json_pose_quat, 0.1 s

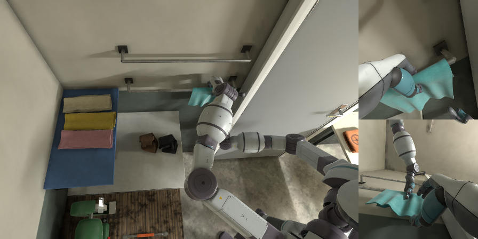R 750 -179 1086, 85 -21 48, -47 11 88, 69, tips 21 13 153, 30 103 155, 6 103 154. L 836 -175 1217, 15 -9 -98, -84 52 -18, 0, tips 22 -46 154, 30 -67 156, 5 -66 154. Base. Camera 474 547 2227, 31 -38 -87, -68 -73 8
{"right": {"position": [0.750, -0.179, 1.086], "rotation": [0.674, 0.402, 0.315, 0.533], "gripper": 0.069, "thumb": [0.021, 0.013, 0.153], "index": [0.030, 0.103, 0.155], "middle": [0.006, 0.103, 0.154]}, "left": {"position": [0.836, -0.175, 1.217], "rotation": [0.044, -0.486, 0.869, -0.076], "gripper": 0.000, "thumb": [0.022, -0.046, 0.154], "index": [0.030, -0.067, 0.156], "middle": [0.005, -0.066, 0.154]}, "base": [0.000, 0.000, 0.000]}

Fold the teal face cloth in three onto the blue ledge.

{"right": {"rotation": [0.674, 0.403, 0.316, 0.533], "thumb": [0.021, 0.012, 0.153], "index": [0.030, 0.102, 0.155]}, "left": {"thumb": [0.023, -0.058, 0.150], "index": [0.029, -0.058, 0.152], "middle": [0.006, -0.063, 0.153]}}
